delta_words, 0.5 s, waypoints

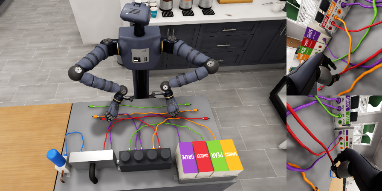R -269 1112 675, -70 71 -10, 15 0 -99, 0, tips 15 45 122, 15 62 125, 7 45 63, -10 43 56, -22 41 51. L 193 1133 714, 35 94 2, -6 0 100, 7, tips 15 -31 124, 16 -62 125, 7 -43 74, -10 -41 65, -22 -40 58. Base. Camera 2052, -1 79 62, 100 2 0

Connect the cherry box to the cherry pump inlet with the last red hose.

R right 0t506534478i510455474m500500500r500500499l501499500 L right 148 up 13 near 7 tipaway 1 cw 2 tipright 18 close 1t500500500i500499500m500500500r500500501l501501501 B500500500
